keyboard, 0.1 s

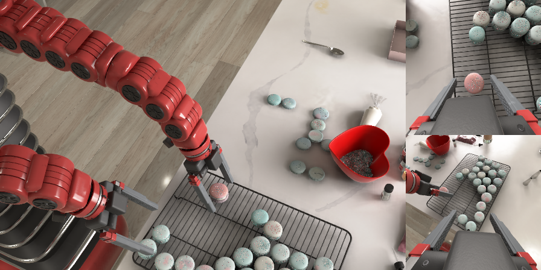R -131 831 461, 59 81 8, -5 13 -99, 80. L 10 957 621, 33 93 -18, -49 0 -87, 80. Camera 988, -2 77 64, 100 3 0

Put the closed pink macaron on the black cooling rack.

-
